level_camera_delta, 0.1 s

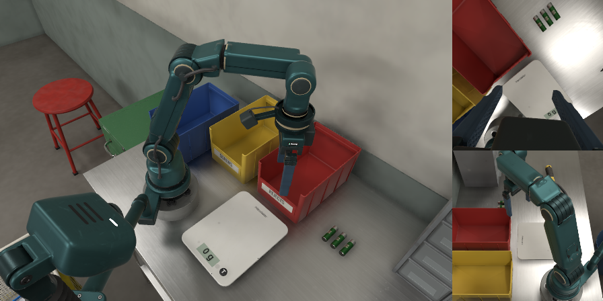R 117 515 435, 0 100 0, -7 0 -100, 80. Camera 715, 0 72 70, 100 1 0

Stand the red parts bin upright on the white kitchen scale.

R500500500500500500494
